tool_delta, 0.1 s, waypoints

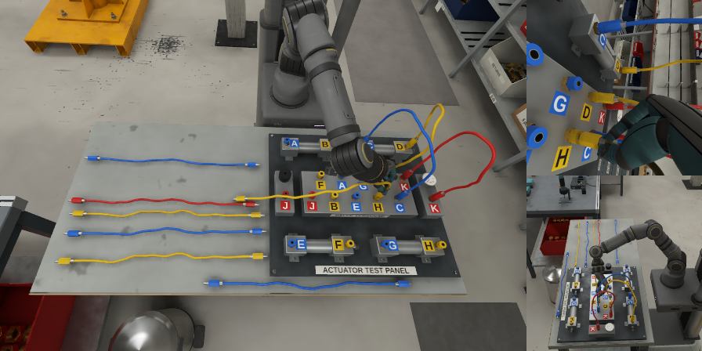R 341 556 246, 45 79 -42, 68 0 73, 0, tips 13 31 104, 14 45 105, 5 37 58. Base. Camera 1482, 5 89 44, 100 -5 0

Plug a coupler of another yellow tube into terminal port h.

R506500508500500500500t503523490i505477488m500500497 B501501500
